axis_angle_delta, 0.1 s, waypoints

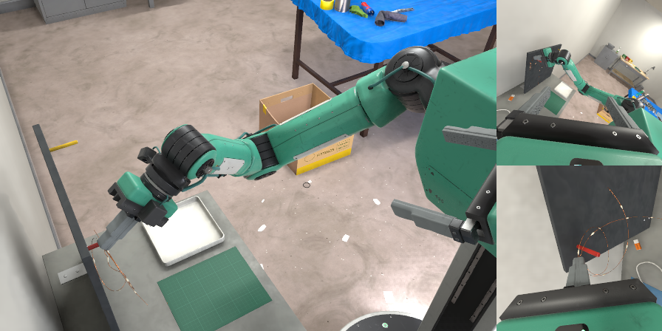R 743 -265 443, 82 6 -57, -57 -4 -82, 0. L 397 46 700, 20 -91 -36, -90 -32 31, 110. Camera 776 281 1074, -36 -64 -68, -87 50 0

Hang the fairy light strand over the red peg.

right position: 0.0 0.0 -0.4; gripper: 2.4
left position: 0.1 -0.1 0.0; rotation: -0.28 -0.96 -0.06 0.1
